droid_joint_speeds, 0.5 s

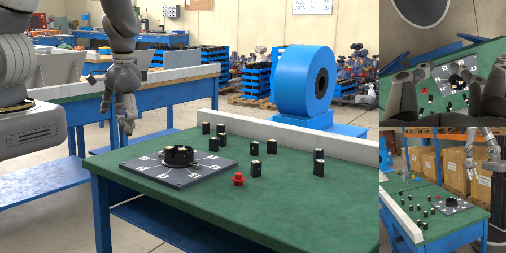R joints 67 22 70 140 -41 39 -47, 402 5 208, 4 7 -100, 43 90 8, 35, tips 0 -30 176, 30 122 159, 0 28 178, -30 123 159. Torso joints 836. Base. Camera -369 -860 512, 75 61 -26, 63 -78 -1

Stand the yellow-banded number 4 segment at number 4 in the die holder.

[0.00, -0.01, 0.01, 0.01, 0.01, -0.01, 0.00, 0.77, 0.000, 0.000, 0.000, 0.000, 0.000, 0.000, 0.000, 0.000, 0.000, 0.000, 0.000, 0.000, 0.000, 0.209, 0.021, 0.405]
